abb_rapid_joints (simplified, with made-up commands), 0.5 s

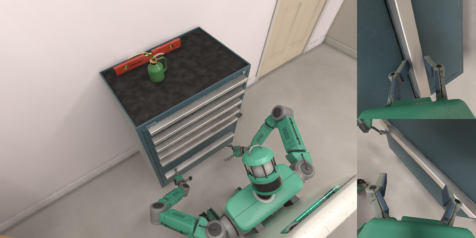R joints 102 32 24 122 -33 43 134, 464 -166 493, 60 55 -58, 68 -73 0, 112. L joints 67 36 58 93 -23 50 37, 585 220 392, 86 -19 -48, -48 1 -88, 34. Torso joints 13. Base. Camera -54 440 2039, 53 -25 -81, -53 -84 -8
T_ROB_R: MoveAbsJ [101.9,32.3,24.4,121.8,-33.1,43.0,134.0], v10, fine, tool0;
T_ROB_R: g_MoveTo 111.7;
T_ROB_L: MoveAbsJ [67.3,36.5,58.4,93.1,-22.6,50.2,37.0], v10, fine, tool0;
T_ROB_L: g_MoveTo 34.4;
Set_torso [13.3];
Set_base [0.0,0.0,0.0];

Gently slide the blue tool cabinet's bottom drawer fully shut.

T_ROB_R: MoveAbsJ [101.8,32.3,24.5,121.6,-33.1,42.9,134.1], v10, fine, tool0;
T_ROB_L: MoveAbsJ [67.4,35.7,58.6,91.2,-22.0,48.5,37.6], v20, fine, tool0;
T_ROB_L: g_MoveTo 25.9;
